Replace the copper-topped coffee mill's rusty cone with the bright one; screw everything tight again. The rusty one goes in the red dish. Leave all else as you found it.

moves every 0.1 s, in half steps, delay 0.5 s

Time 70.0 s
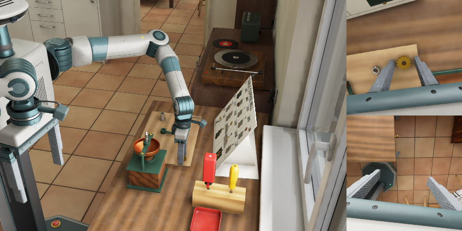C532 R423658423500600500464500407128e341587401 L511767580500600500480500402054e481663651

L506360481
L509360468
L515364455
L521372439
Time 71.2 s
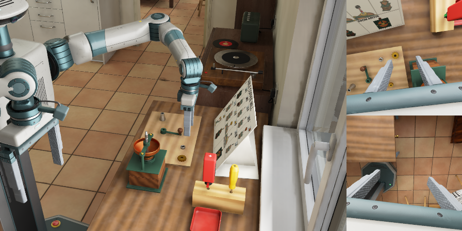C532 R423658423500600500464500407128e341587401 L518717564500600500480500402078e484642645

L545478370
L539486383
L530492410
L521496442
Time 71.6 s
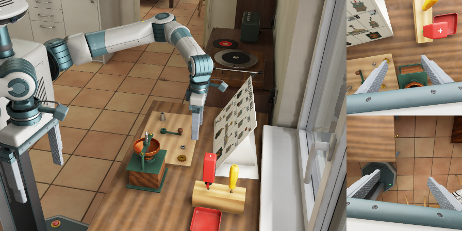C532 R423658423500600500464500407128e341587401 L524707545500600500480500402090e491635626

hold
L505498491
hold
hold
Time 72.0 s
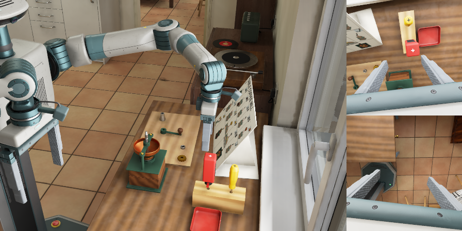C532 R423658423500600500464500407128e340587401 L532704524499600501481500402090e494634603

hold
L499512502
L502528501500502500500
L502560501
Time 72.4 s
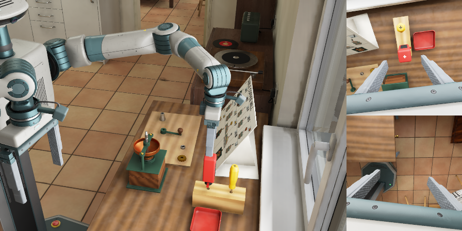C532 R423658423500600500464500407128e340587401 L534703519499600500481500402090e495634595

L504586501500504500500e505542491
L502608501
L500618503
L499618502
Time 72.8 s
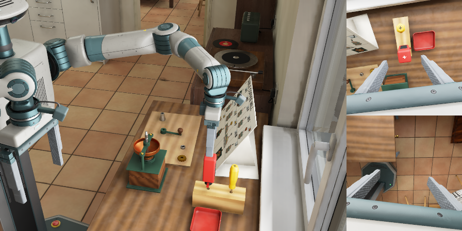C532 R423658423500600500464500407128e340587401 L534704518500600500481500402090e495635594

L497610503
L499588502
L499564502
L499536502
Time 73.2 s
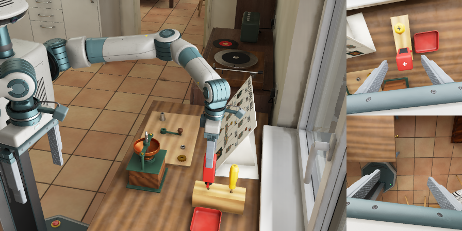C532 R423658423500600500464500407128e340587401 L535718518499600501479500402090e495640594

L499516502498500499500
hold
hold
hold
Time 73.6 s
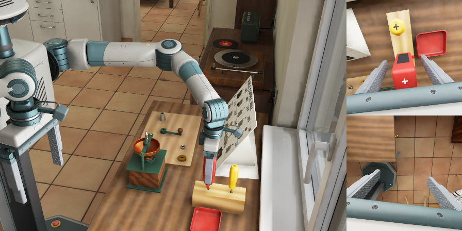C532 R423658423500600500464500407128e340587401 L535735518499600501479500402090e496650593

L499498504500500500460
L499498504500500500460
L497498503500500500460
L499498502500500500477
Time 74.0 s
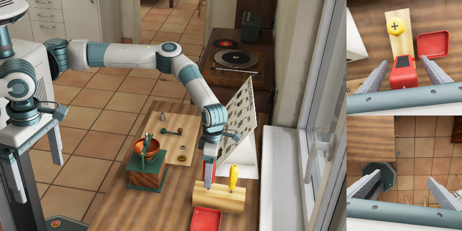C532 R423658423500600500464500407128e340587401 L535739518500600500479500402090e496653592

hold
hold
hold
hold
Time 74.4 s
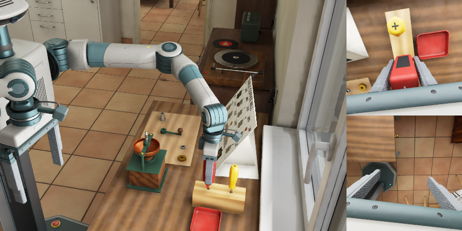C532 R423658423500600500464500407128e340587401 L535739518500600500479500402042e496653593

L497482503
L497460503
L497420503
L499388502
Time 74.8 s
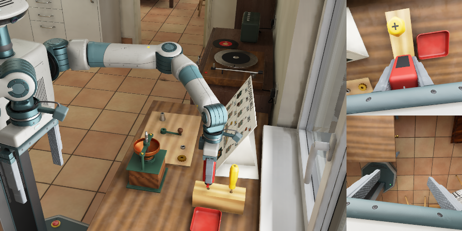C532 R423658423500600500464500407128e340587401 L535739518500600501479500402042e496653592

L496362502
L493354505
L486352514
L475356523
L458366540e485424545
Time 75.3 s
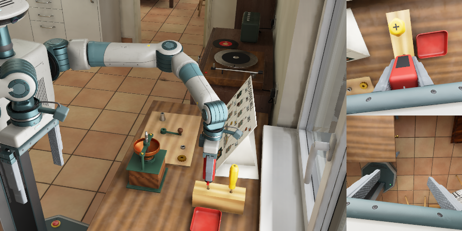C532 R423658423500600500464500407128e340587401 L535734518500600500479500402042e496650593

L441380554
L421408572500500500500
L405434584
L396462595
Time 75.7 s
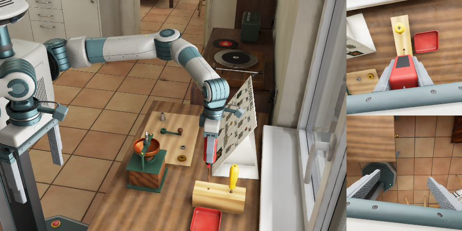C532 R423658423500600500464500407128e340587401 L534712519500600500479500402042e495639595

L390480598
L389494600
L387498598e468496609
L387498598e464498604
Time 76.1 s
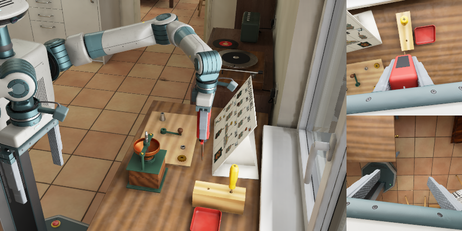C532 R423658423500600500464500407128e340587401 L526693526501600500479500402042e493627605

L387498598e461500601
L387498598e458506598
L393500595e458508590
L413500578e463508574
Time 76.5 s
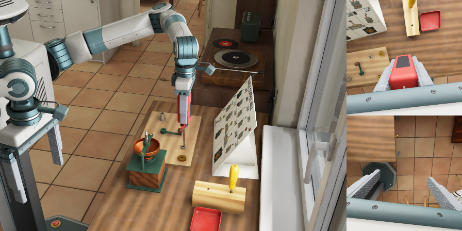C532 R423658423500600500464500407128e340587401 L509688541501600500479500402042e489624624

L435500558e472506552
L460498532
L479498516
hold
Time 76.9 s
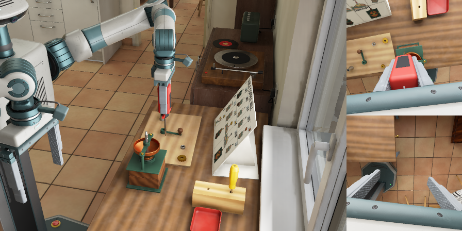C532 R423658423500600500464500407128e340587401 L492688556501600500479500402042e482624641

hold
hold
L497506500
L498514499500500503500
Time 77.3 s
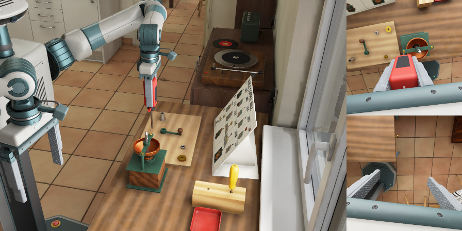C532 R423658424500600500464500407128e341587401 L480688567501600500479500402042e477625652

L498524499
L500528500
L499528502
L499526502
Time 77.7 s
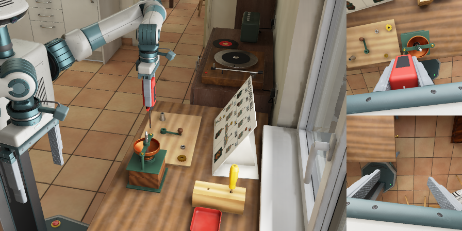C532 R423658423500600500464500407128e341587401 L479688567500600500479500402042e476625652

L497524500
L497520500
L497512500
hold
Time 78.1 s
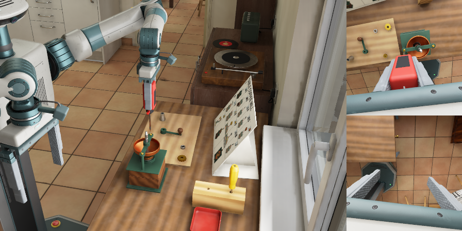C532 R423658423500600500464500407128e341587401 L479692567499600500479500402042e477627652

hold
hold
hold
hold
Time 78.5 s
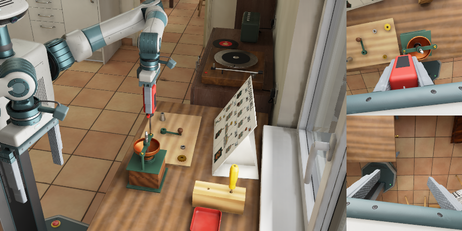C532 R423657423500600500464500407128e341587401 L480696567499600500479500402042e478629652

hold
hold
hold
hold
